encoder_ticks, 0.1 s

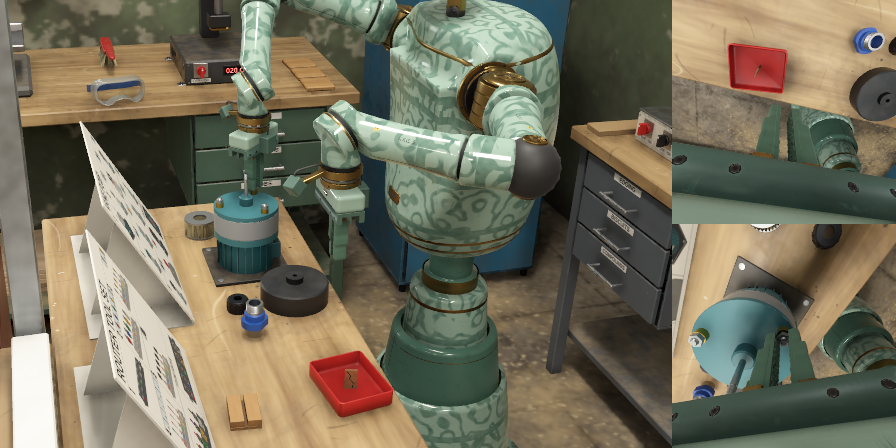R joints 118 15 -127 102 128 -67 139, 431 -71 165, -1 0 -100, -74 -67 1, 12. L joints 102 76 -93 114 132 -115 78, 392 386 241, 0 0 -100, 3 -100 0, 10. Torso joints 398. Base. Camera 822 1706 979, -27 -85 -45, -96 29 4
3385,2219,598,3209,3500,1288,3634,12,3206,2918,994,3348,3545,741,2931,10,398,0,0,2048

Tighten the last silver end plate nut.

3384,2220,599,3207,3498,1287,3629,0,3206,2917,994,3347,3545,741,2931,10,398,0,0,2048
